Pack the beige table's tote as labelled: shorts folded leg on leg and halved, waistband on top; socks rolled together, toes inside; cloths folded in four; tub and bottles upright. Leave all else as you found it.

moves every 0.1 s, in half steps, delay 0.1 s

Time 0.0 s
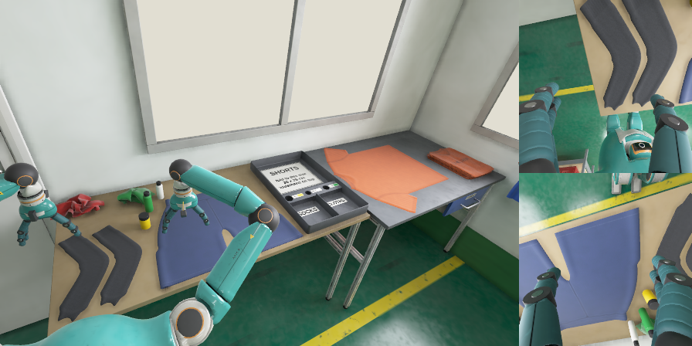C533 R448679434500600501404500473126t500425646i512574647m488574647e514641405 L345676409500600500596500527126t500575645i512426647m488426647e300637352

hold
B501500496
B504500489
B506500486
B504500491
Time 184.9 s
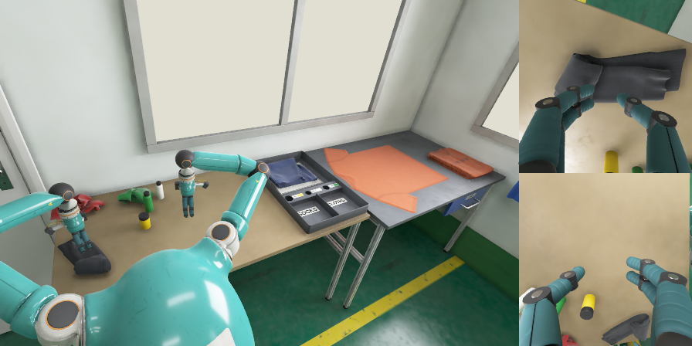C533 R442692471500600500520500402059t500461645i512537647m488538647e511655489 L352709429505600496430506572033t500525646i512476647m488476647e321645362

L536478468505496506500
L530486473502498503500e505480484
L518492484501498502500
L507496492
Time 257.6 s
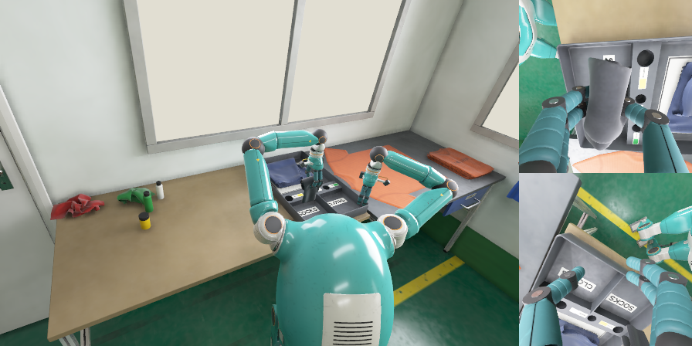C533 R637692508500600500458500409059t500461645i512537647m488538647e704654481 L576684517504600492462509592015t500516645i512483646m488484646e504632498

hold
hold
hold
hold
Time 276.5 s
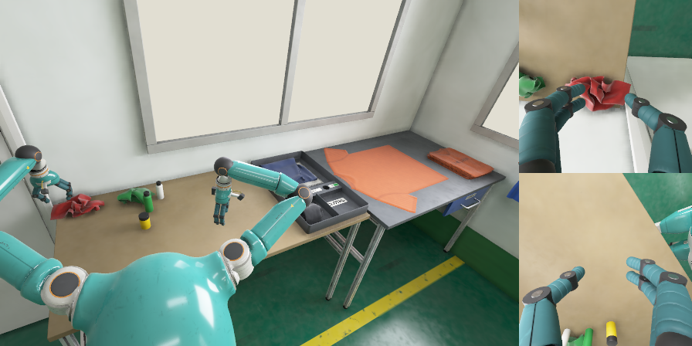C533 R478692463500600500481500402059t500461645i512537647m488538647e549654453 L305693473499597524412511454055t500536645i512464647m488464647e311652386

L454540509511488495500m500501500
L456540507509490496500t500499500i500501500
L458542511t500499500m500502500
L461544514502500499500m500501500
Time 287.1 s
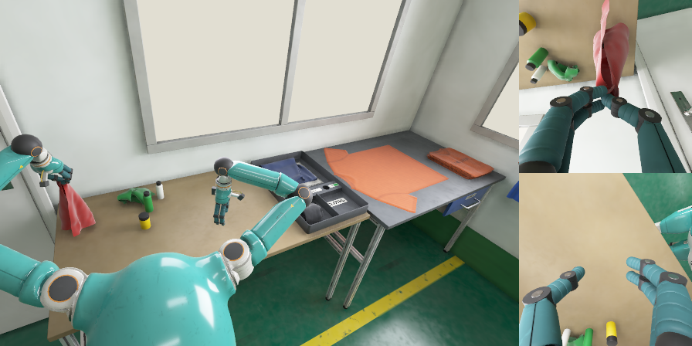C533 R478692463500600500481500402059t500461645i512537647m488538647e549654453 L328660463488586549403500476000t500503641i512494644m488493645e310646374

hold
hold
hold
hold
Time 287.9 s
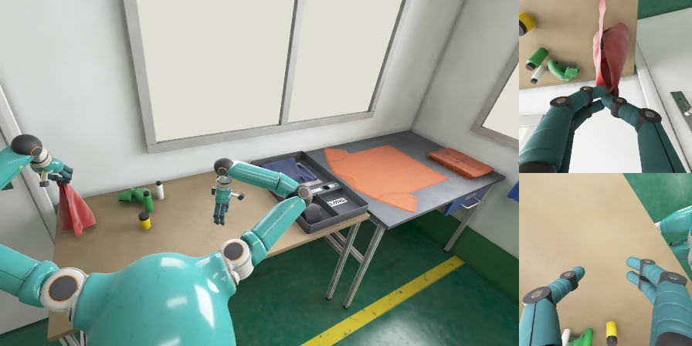C533 R478692463500600500481500402059t500461645i512537647m488538647e549654453 L328660463488586549403500476000t500503641i512494644m488493645e310646374

hold
L506490498503502500500
L515480497506504501500
L525470494511506502500
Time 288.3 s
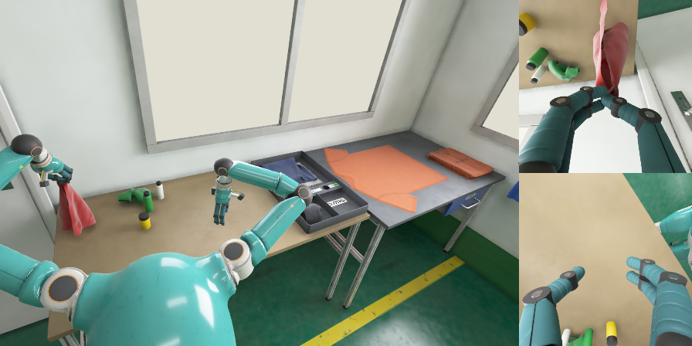C533 R478692463500600500481500402059t500461645i512537647m488538647e549654453 L329658462488585551403500478000t500503641i512494644m488493645e310646374

L532462494514508502500
L535460494517508503500
L538462494517508503500
L538464494517510503500e500502503
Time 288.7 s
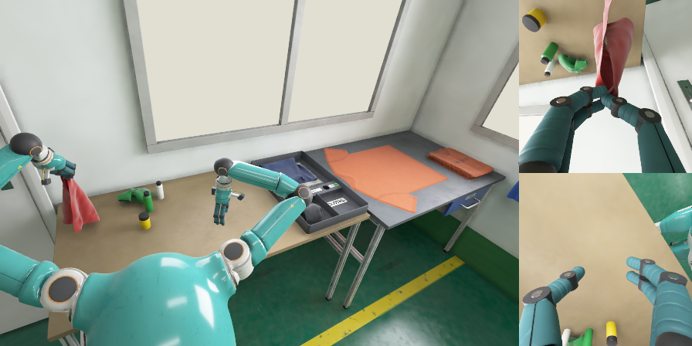C533 R478692463500600500481500402059t500461645i512537647m488538647e549654453 L336650461490579560402500483000t500503641i512494644m488493645e311645372

L539466496517510503500e498506507
L540470498517510503500
L543470498517510503500
L546472499516508501500
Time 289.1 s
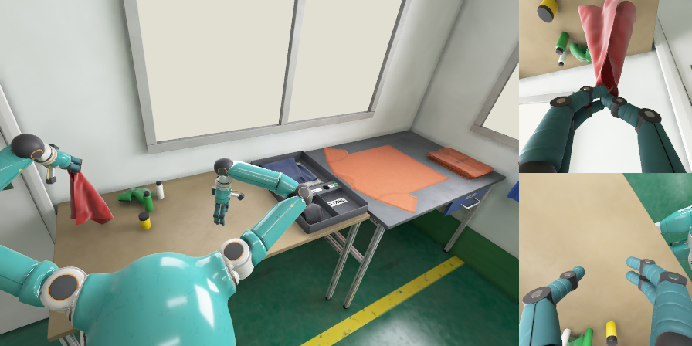C533 R478692463500600500481500402059t500461645i512537647m488538647e549654453 L346642460493570572400500491000t500503641i512494644m488493645e310645373

L548474497516508501500
L549476499513508501500
L547478500510506500500
L548480502510506500500e509492526
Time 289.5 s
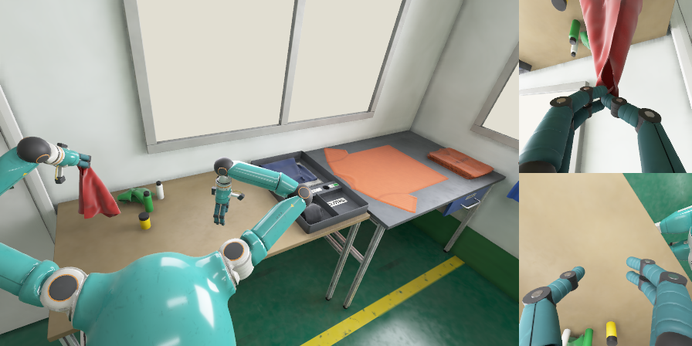C533 R478692463500600500481500402059t500461645i512537647m488538647e549654453 L357637460497562578400500496000t500503641i512494644m488493645e312643375

L550480503512506499500
L550482503512506499500
L551482502511504502500
L552486504510504500500
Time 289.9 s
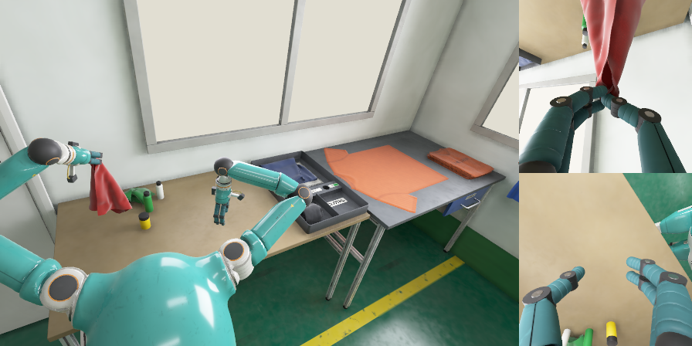C533 R478692463500600500481500402059t500461645i512537647m488538647e549654453 L368632461500555583400500500000t500503641i512494644m488493645e314641381

L552488507510506500500
L552490507510506500500
L551492505510506500500e516494535
L538494504507504500500
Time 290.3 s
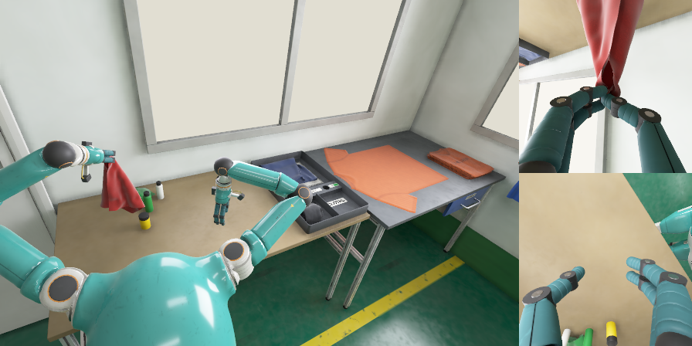C533 R478692463500600500481500402059t500461645i512537647m488538647e549654453 L378630462503550587400500504000t500503641i512494644m488493645e317639388

L522498503504502499500
L510498500
hold
hold
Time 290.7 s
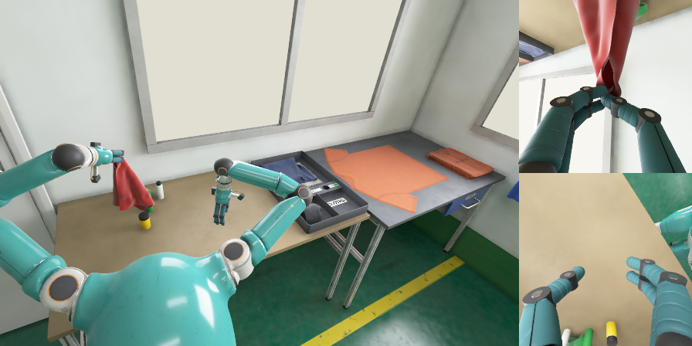C533 R478692463500600500481500402059t500461645i512537647m488538647e549654453 L383629462504547588400500505000t500503641i512494644m488493645e318638390

hold
hold
L500500500
hold
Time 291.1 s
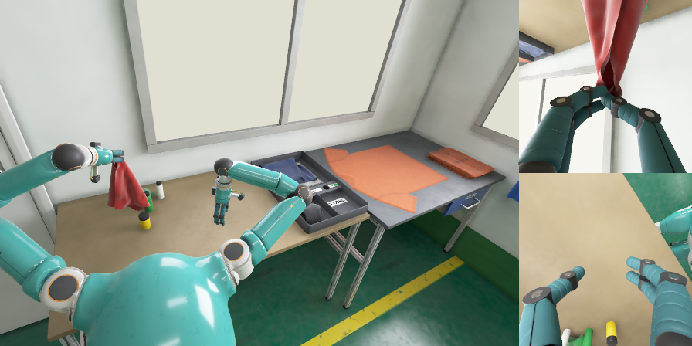C533 R478692463500600500481500402059t500461645i512537647m488538647e549654453 L383629462504547588400500505000t500503641i512494644m488493645e318638390

hold
hold
hold
hold
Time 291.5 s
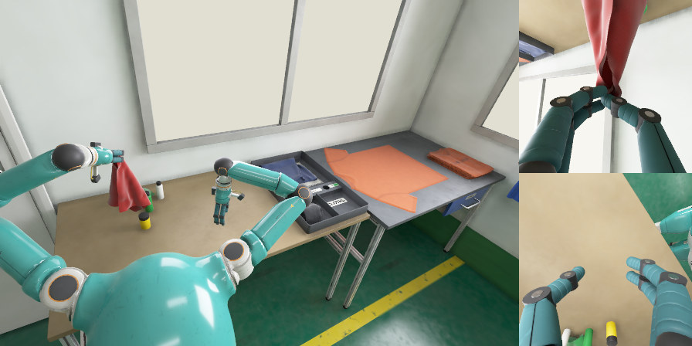C533 R478692463500600500481500402059t500461645i512537647m488538647e549654453 L383629462504547588400500505000t500503641i512494644m488493645e318638390

hold
hold
hold
hold
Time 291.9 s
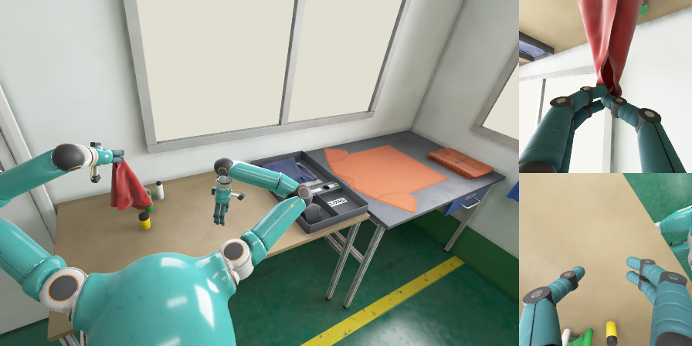C533 R478692463500600500481500402059t500461645i512537647m488538647e549654453 L383629462504547588400500505000t500503641i512494644m488493645e318638390

hold
hold
hold
hold
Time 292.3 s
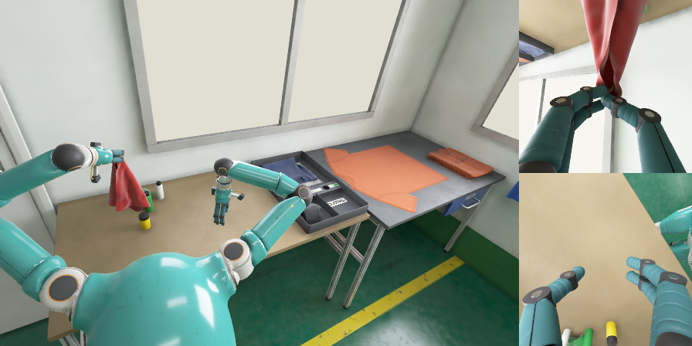C533 R478692463500600500481500402059t500461645i512537647m488538647e549654453 L383629462504547588400500505000t500503641i512494644m488493645e318638390

hold
hold
hold
hold
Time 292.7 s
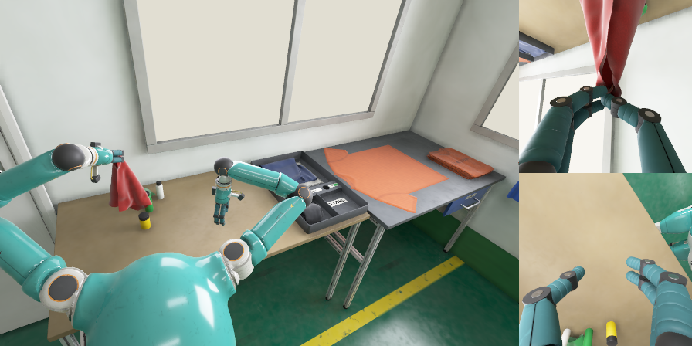C533 R478692463500600500481500402059t500461645i512537647m488538647e549654453 L383629462504547588400500505000t500503641i512494644m488493645e318638390

hold
hold
hold
hold
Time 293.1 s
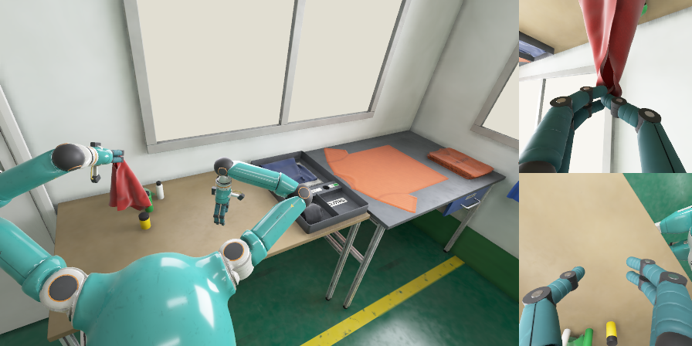C533 R478692463500600500481500402059t500461645i512537647m488538647e549654453 L383629462504547588400500505000t500503641i512494644m488493645e318638390

hold
hold
hold
hold
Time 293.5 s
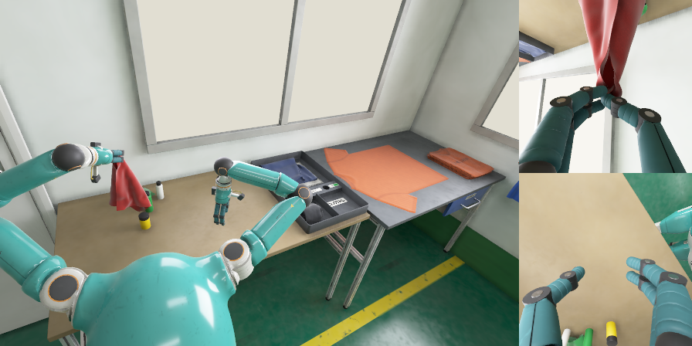C533 R478692463500600500481500402059t500461645i512537647m488538647e549654453 L383629462504547588400500505000t500503641i512494644m488493645e318638390

hold
hold
hold
hold
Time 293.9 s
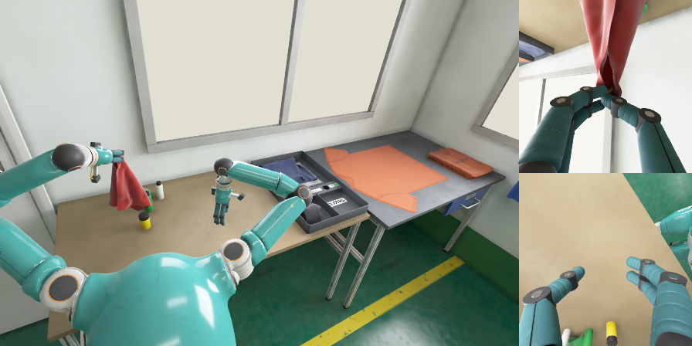C533 R478692463500600500481500402059t500461645i512537647m488538647e549654453 L383629462504547588400500505000t500503641i512494644m488493645e318638390

hold
hold
hold
hold
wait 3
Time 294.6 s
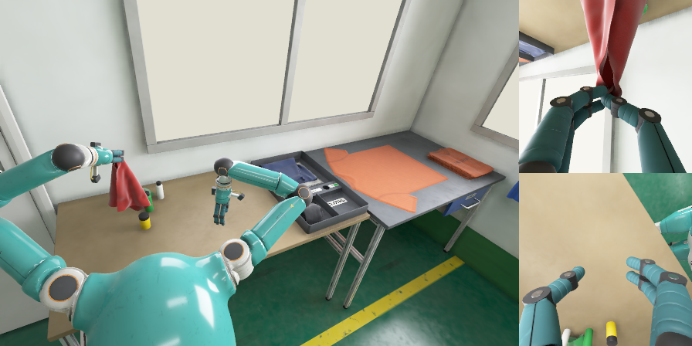C533 R478692463500600500481500402059t500461645i512537647m488538647e549654453 L383629462504547588400500505000t500503641i512494644m488493645e318638390

B498499500
B489494502
B476486505
L507496492501500502500 B464479507
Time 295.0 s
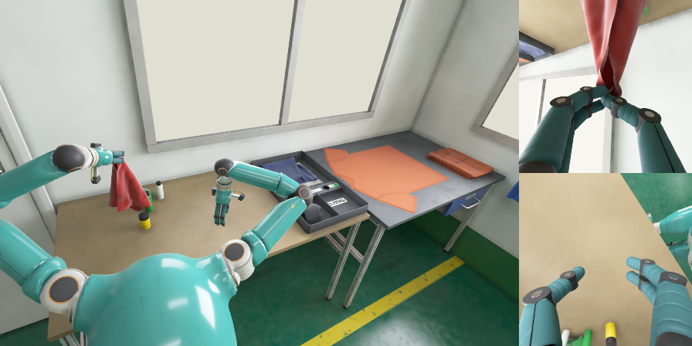C533 R481692460500600500482500402059t500461645i512537647m488538647e552654450 L385630459504547588400500504000t500503641i512494644m488493645e322638385

B458476508
L503498498 B459477508
B468482507
B482489504
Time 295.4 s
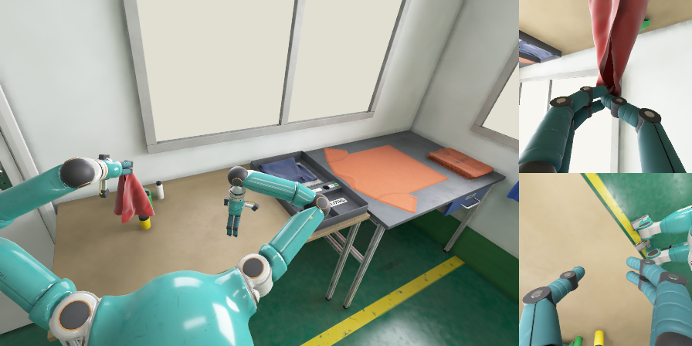C533 R494692446500600500484500401059t500461645i512537647m488538647e565654439 L399629442501547588400499502000t500503641i512494644m488493645e336638368

hold
B501498501
B502495502
B502491502
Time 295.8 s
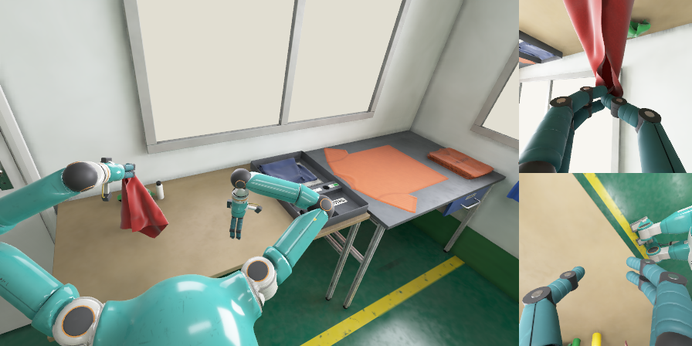C533 R495692446500600500485500401059t500461645i512537647m488538647e566654439 L400629442501547588400500501000t500503641i512494644m488493645e338638367

B501487503
B501483504
B502480505
B502477506
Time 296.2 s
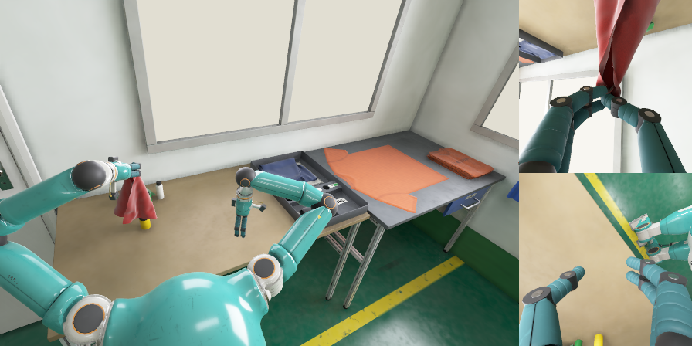C533 R500692449500600500486500401059t500461645i512537647m488538647e572654443 L405629444500547588400500500000t500503641i512494644m488493645e344638369

B502474507
B503472508
B503471508
B503469508
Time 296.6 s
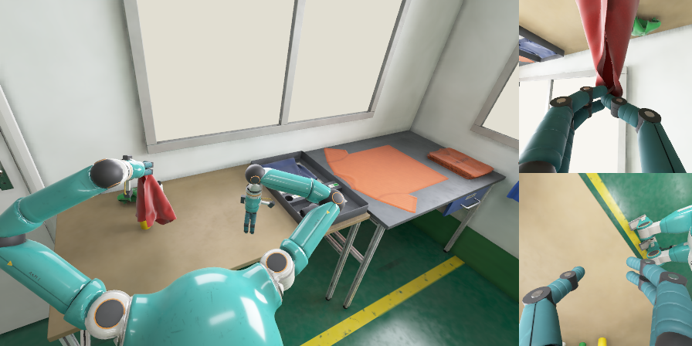C533 R510692456500600500488500401059t500461645i512537647m488538647e580654450 L415629449498547588400500498000t500503641i512494644m488493645e355638371

B504466509
B504465509
B504463509
B504463510
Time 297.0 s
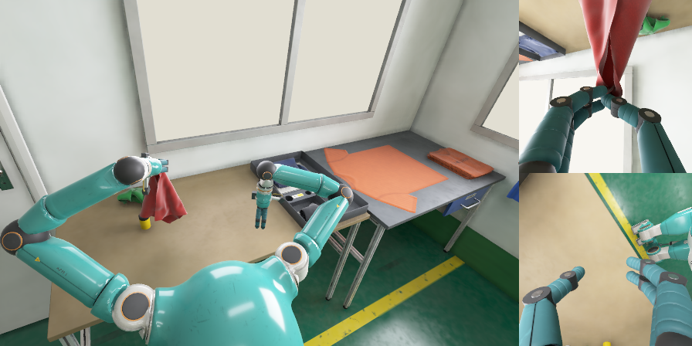C533 R520692463500600500491500400059t500461645i512537647m488538647e591654460 L425629453496547588400499495000t500503641i512494644m488493645e368638375

B504462510
B504462510
B504462510
B504462510
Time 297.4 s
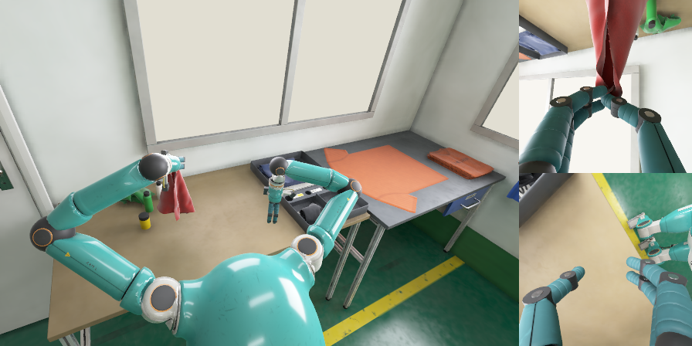C533 R531692472500600500494500400059t500461645i512537647m488538647e603654471 L437629459493547588400499492000t500503641i512494644m488493645e382638379

B504463510
B504464510
B504465509
B504466508
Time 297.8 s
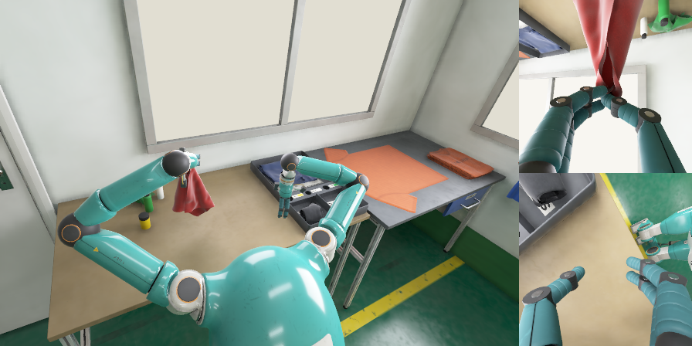C533 R543692482500600500497500400059t500461645i512537647m488538647e613654482 L449629466490547588401499489000t500503641i512494644m488493645e396638383

Li500513494 B504468508
B503471508
B503473507
Lm500514494 B503475507
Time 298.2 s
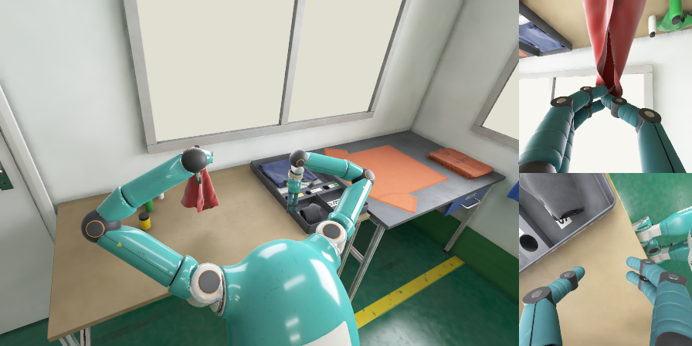C533 R550692488500600500499500400059t500461645i512537647m488538647e622654492 L457629470488547587401499487000t500503641i512494644m488493645e407638387

B502478506
B502482505
Lt500486492 B502485504
Lm500514493 B501487503
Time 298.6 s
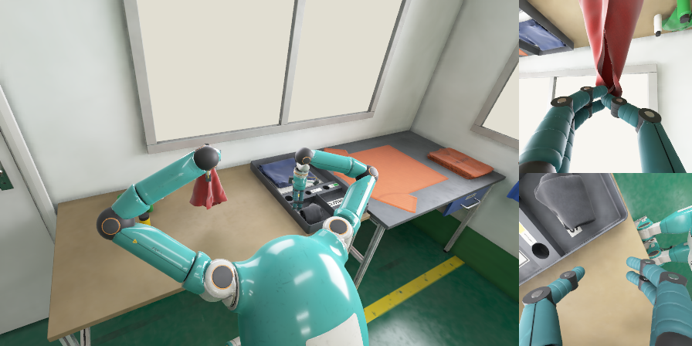C533 R556692494500600500501500400059t500461645i512537647m488538647e627654498 L463629474486547587401499485000t500503641i512495644m488493645e414638390

B501490502
B500494502
hold
hold
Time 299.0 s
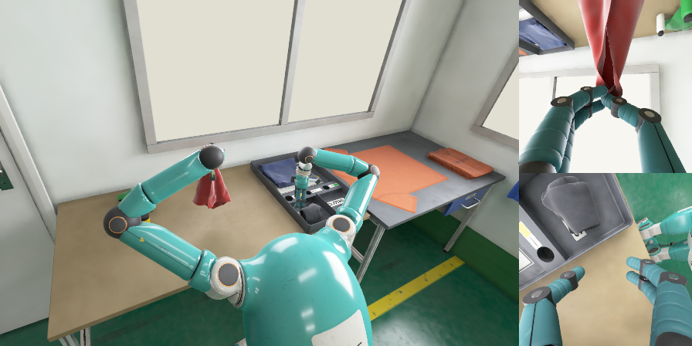C533 R558692495500600500501500400059t500461645i512537647m488538647e629654500 L465629475486547587401499484000t500503641i512495644m488493645e416638391

hold
hold
hold
hold
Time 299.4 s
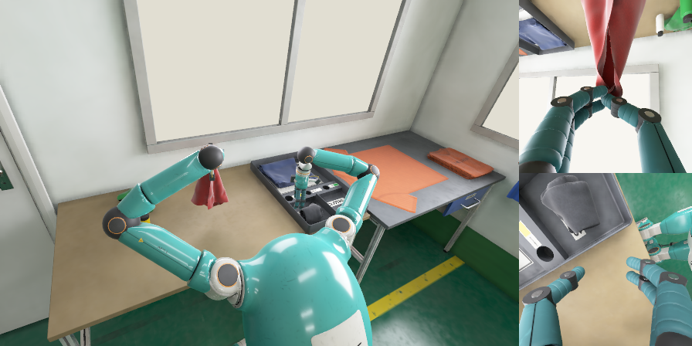C533 R558692495500600500501500400059t500461645i512537647m488538647e629654500 L465629475486547587401499485000t500503641i512495644m488493645e416638391

hold
hold
hold
hold
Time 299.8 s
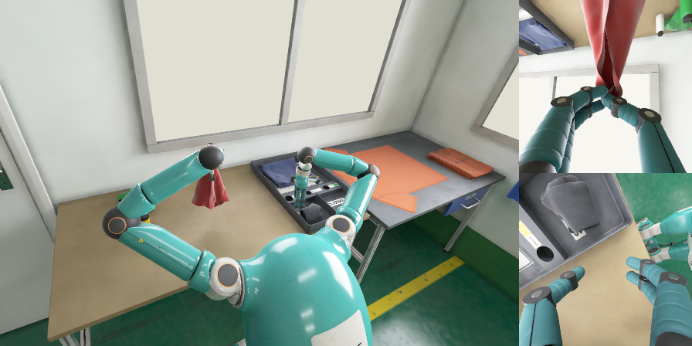C533 R558692495500600500501500400059t500461645i512537647m488538647e629654500 L465629475486547587401499485000t500503641i512495644m488493645e416638391

hold
hold
hold
hold
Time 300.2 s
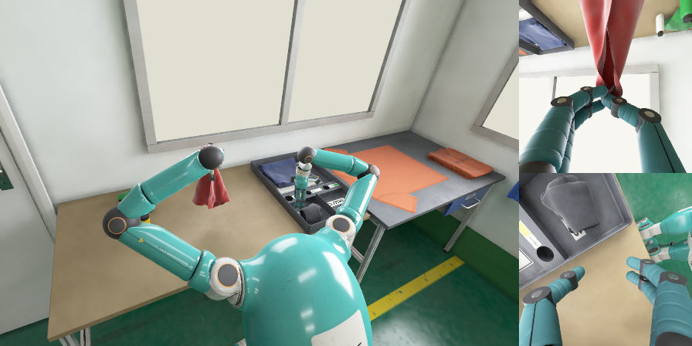C533 R558692495500600500501500400059t500461645i512537647m488538647e629654500 L464629475486547587401499485000t500503641i512495644m488493645e416638391

hold
hold
hold
hold
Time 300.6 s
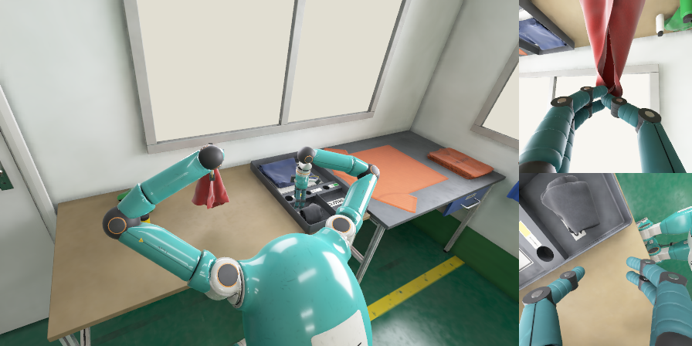C533 R558692495500600500501500400059t500461645i512537647m488538647e629654500 L464629475486547587401499485000t500503641i512495644m488493645e416638391

hold
hold
hold
hold
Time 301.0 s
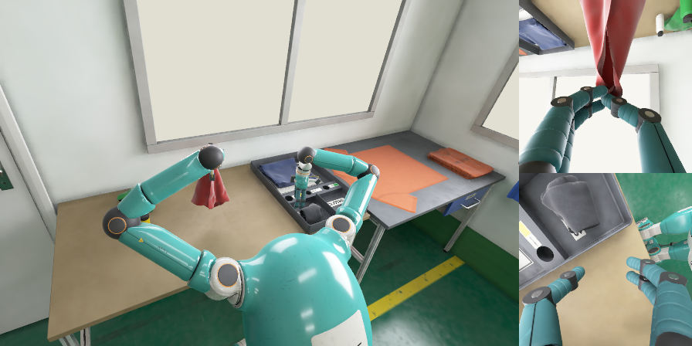C533 R558692495500600500501500400059t500461645i512537647m488538647e629654500 L464629475486547587401499485000t500503641i512495644m488493645e416638391

hold
hold
hold
hold
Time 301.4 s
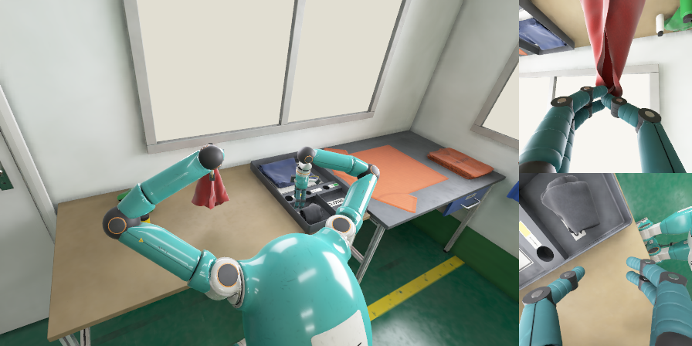C533 R558692495500600500501500400059t500461645i512537647m488538647e629654500 L464629475486547587401499485000t500503641i512495644m488493645e416638391

hold
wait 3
R492496499500500507500
R482494496499500516500t500499500i500501500
R474490492498498521500
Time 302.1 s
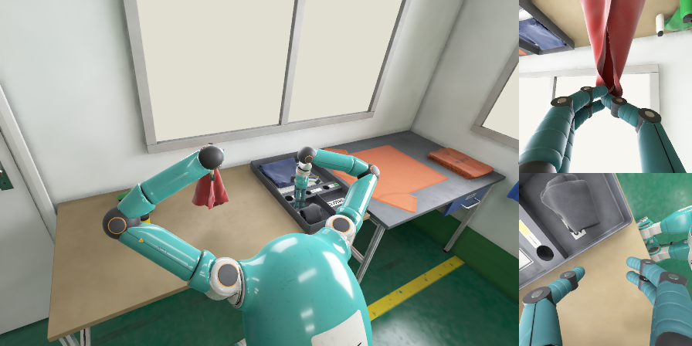C533 R556692495496600500501500400059t500461645i512538647m488538647e630655499 L464629475486547587401499485000t500503641i512495644m488493645e416638391

R467488492498498528500m500501500
R464486492498498531500i500501500
R463486490496498532500t500499500i500501500
R463486490496498532500
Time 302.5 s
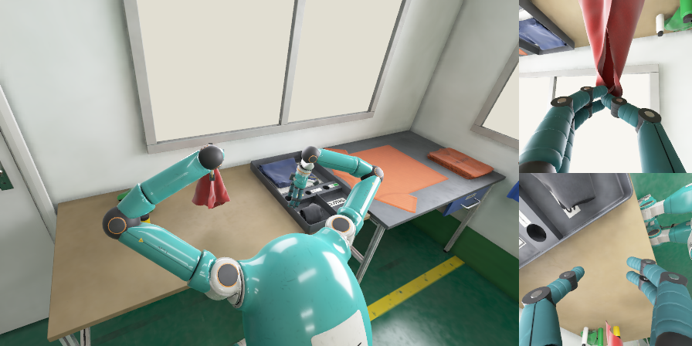C533 R548689493475597499503499400061t500461645i512538647m488539647e634655496 L465629475486547587401499485000t500503641i512495644m488493645e416638391

R463488490499498533500t500499500i500501500m500501500
R461486491499498533500
R461486491496498532500t500499500i500501500
R463488490496498532500i500501500m500501500
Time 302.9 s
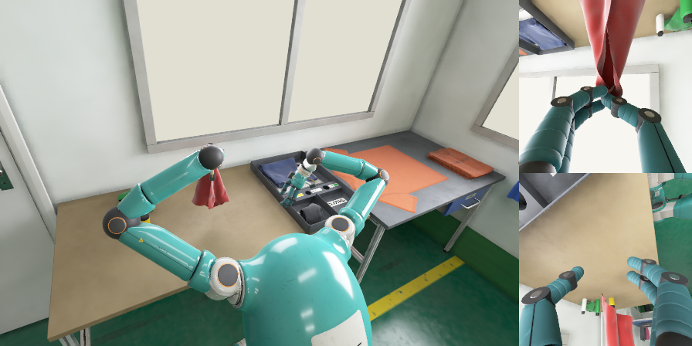C533 R539686491452588497505499400062t500460645i512539647m488539647e639656493 L465629475486547587401499485000t500503641i512495644m488493645e416638391

R464488492498498531500t500499500
R463488490499498533500i500501500m500501500
R461488491498498534500t500499500i500502500m500501500
R461488491496498532500
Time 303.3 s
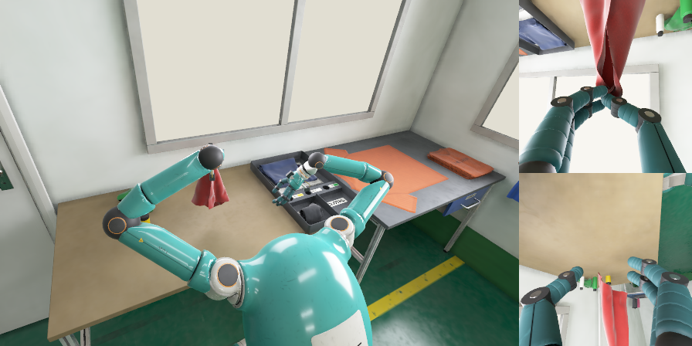C533 R530683489433574495507500400064t500459645i512540647m488540647e643657490 L464629475486547587401499485000t500503641i512495644m488493645e416638391

R464490492497498530500i500501500m500501500
R474492494499498523500
R485494496499500516500
R493498498499500508500
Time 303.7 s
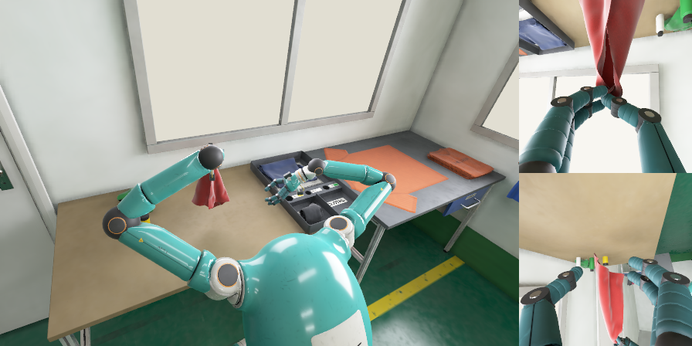C533 R523680487420559493508500400065t500458645i512541647m488540647e644657489 L464629475486547587401499485000t500503641i512495644m488493645e416638391

hold
hold
R490500500500506500500 L498500507500496500500
R477498499501512502500 L493500515500494500500
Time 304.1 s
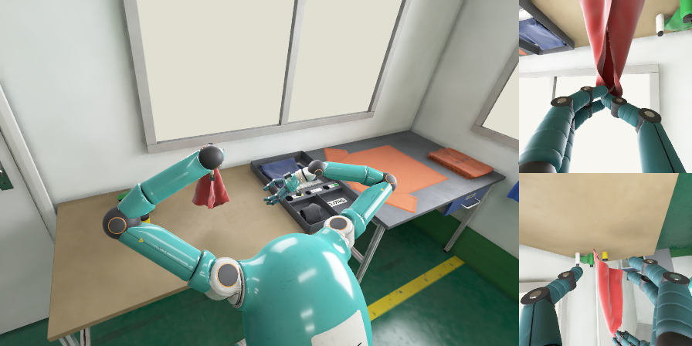C533 R522680487418557494508500400065t500458645i512541647m488540647e643657489 L464629475486547587401499484000t500503641i512495644m488493645e417638391

R466496500501516504500 L489502523500490500500
R457496499501522504500t500501500m500499500 L484502526500486500500
R453496497501524504500i500499500e446494542 L486500528500486500500
R453496497501524504500e437496543 L487500529500486500500
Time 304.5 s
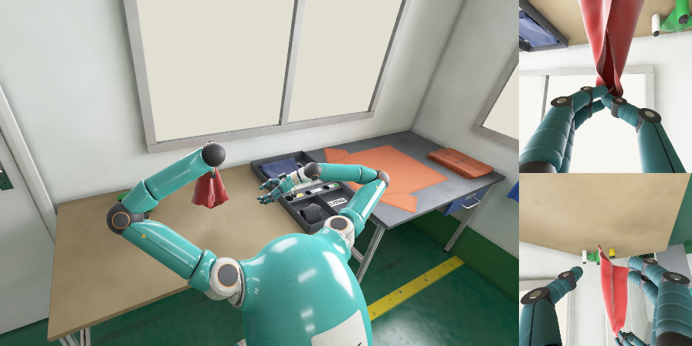C533 R514679487417555506494501400065t500459645i512541647m488540647e634657497 L462630480479547585403499476000t500503641i512495644m488493645e418637396

R452496495502524506500t500504500i500497500m500497500e417524556 L487502529500486500500
R452496498502526506500t500501500i500499500m500499500e393564571 L487502529502486499500
R452496498500526507500e377576565 L485502531502484499500
R453494497501526509500e380550546 L485502531501486502500
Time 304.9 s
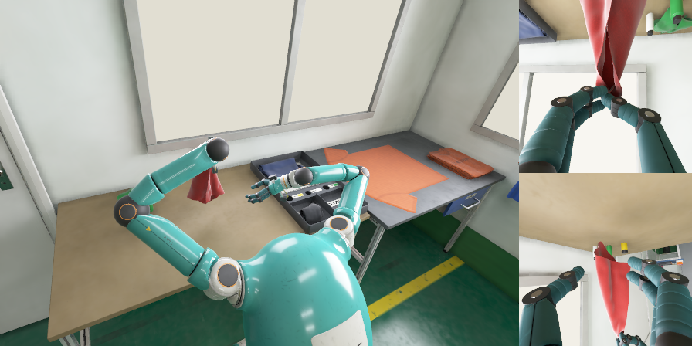C533 R503678487417551521476501403061t500461645i512539647m488539647e612668511 L459630487470547583406500466000t500503641i512495644m488493645e421635402

R452496495503524508500e392518525 L486500528501486502500
R452498493505524506500 L486500528500486500500
R451498491505524506500 L487500529500486500500
R451498491505522506500i500499500 L485504531500486500500
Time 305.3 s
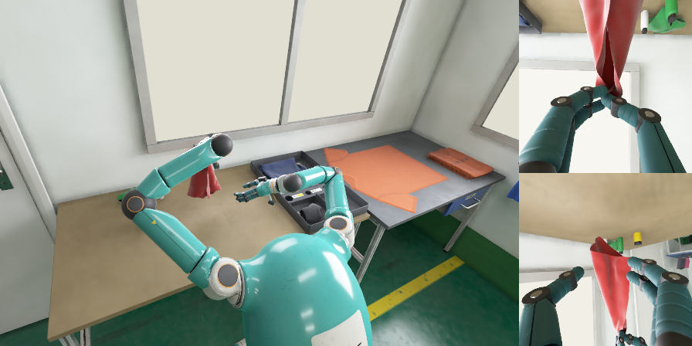C533 R493677486420546538458501409062t500460645i512539647m488539647e588670515 L455630493461547579410500456000t500503641i512494644m488493645e424634408

R452500493504522505500 L486502528500486500500
R454500491502522506500 L486500528500486500500
R453498490503522508500 L487500529501484502500
R455500489505522506500 L487502529501486502500
